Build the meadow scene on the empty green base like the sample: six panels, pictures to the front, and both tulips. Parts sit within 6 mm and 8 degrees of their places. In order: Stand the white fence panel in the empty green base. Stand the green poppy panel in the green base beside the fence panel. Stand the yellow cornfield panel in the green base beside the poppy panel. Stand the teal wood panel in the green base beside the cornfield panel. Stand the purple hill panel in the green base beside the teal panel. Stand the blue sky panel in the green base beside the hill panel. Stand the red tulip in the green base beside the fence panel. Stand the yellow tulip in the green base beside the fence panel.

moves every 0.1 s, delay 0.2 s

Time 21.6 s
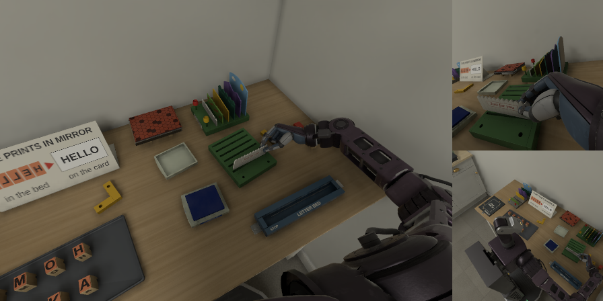C553 R526624346425552459447489584000t513533604i520545606m507543605r492536547l481535543e589592283

hold
R500502500501500498500
R501504500503500496500
R500503499505500493500
R498501498506500491500
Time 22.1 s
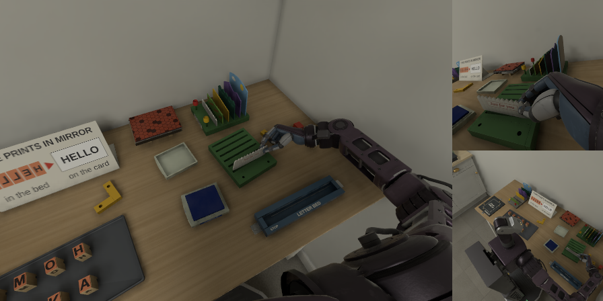C553 R526625346425553459447489584000t513533604i520545606m507543605r492536547l481535543e589593283

R497500498505500492500
R498501499504500494500
R498502499t502514495
R499503499t501511496i499496499m498494497
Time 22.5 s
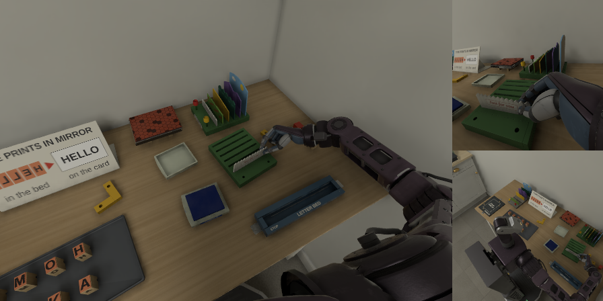C553 R526627346431562463445488583000t513533604i521545606m507543605r492536547l481535543e591590283

Rt500504499i500499500m499498499
Rt500499500i500501500m500501500
Rt500497500i500503500m501503500
Rt500495500i500505500m501505500
